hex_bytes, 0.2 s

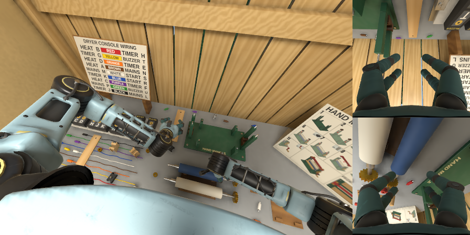R 220 713 151, 30 95 11, -30 -2 95, 60, tips 18 -38 131, 19 38 131, -19 38 131, -19 -38 131. L -14 588 348, 19 62 76, -97 1 24, 42, tips 18 29 131, 19 -29 131, -19 -29 131, -19 29 131. Base. Camera 1617, 0 84 55, 100 0 0

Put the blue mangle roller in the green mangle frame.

9B183D7E18999A0AE27638008008008008008008008008008008008008BA9788888008008009FA800800800800800800800800800800800800800800800
